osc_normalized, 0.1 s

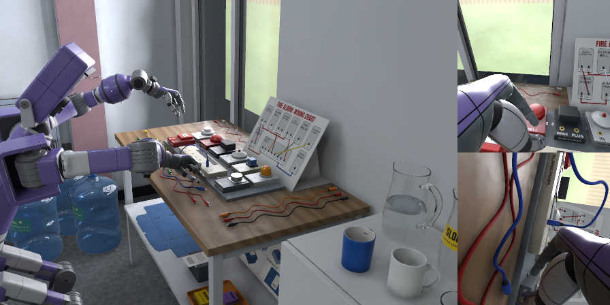R 660 -84 843, 55 -67 -50, 77 64 0, 14, tips 15 26 124, 15 67 125, 6 43 75, -10 40 66. L 715 259 1011, 30 -47 -83, -90 -42 -9, 7, tips 15 -31 125, 16 -62 126, 6 -44 74, -10 -40 66. Base. Camera 63 -1528 1552, 42 83 -36, 90 -44 1

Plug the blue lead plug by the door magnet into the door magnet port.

[-0.007, -0.010, -0.017, 0.000, 0.000, 0.000, 0.83, 0.000, 0.012, 0.000, 0.000, -0.013, 0.000, 0.000, 0.000, 0.000, 0.000, 0.000, 0.000, 0.000, 0.000, 0.000, 0.000, 0.000, 0.000, 0.85, 0.000, 0.000, 0.000, 0.000, 0.000, 0.000, 0.000, 0.000, 0.000, 0.000, 0.000, 0.000, 0.000, 0.000, 0.000]
